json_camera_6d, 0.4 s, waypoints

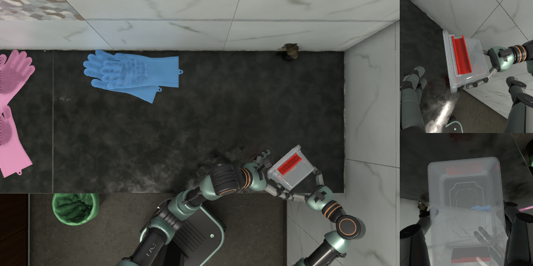R 339 153 1030, -49 -56 66, -76 65 -2, 109, tips 0 -62 147, 12 62 147, -12 66 148. L 251 136 947, 79 2 61, 36 79 -49, 126, tips 0 82 141, 12 -82 142, -12 -81 142. Camera 1198, 1 0 -100
{"right": {"position": [0.339, 0.153, 1.030], "rotation": [0.420, 0.515, 0.748, -0.763, 0.646, -0.017], "gripper": 0.109, "thumb": [0.000, -0.062, 0.147], "index": [0.012, 0.062, 0.147], "middle": [-0.012, 0.066, 0.148]}, "left": {"position": [0.251, 0.136, 0.947], "rotation": [0.497, -0.610, -0.617, 0.361, 0.792, -0.493], "gripper": 0.126, "thumb": [0.000, 0.082, 0.141], "index": [0.012, -0.082, 0.142], "middle": [-0.012, -0.081, 0.142]}}

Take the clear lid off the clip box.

{"right": {"position": [0.326, 0.171, 1.029], "rotation": [0.365, 0.436, 0.823, -0.754, 0.657, -0.014], "gripper": 0.094, "thumb": [0.000, -0.040, 0.148], "index": [0.012, 0.041, 0.149], "middle": [-0.012, 0.057, 0.150]}, "left": {"position": [0.228, 0.140, 0.961], "rotation": [0.452, -0.412, -0.791, -0.023, 0.881, -0.472], "gripper": 0.126, "thumb": [0.000, 0.093, 0.134], "index": [0.012, -0.091, 0.135], "middle": [-0.012, -0.091, 0.135]}}
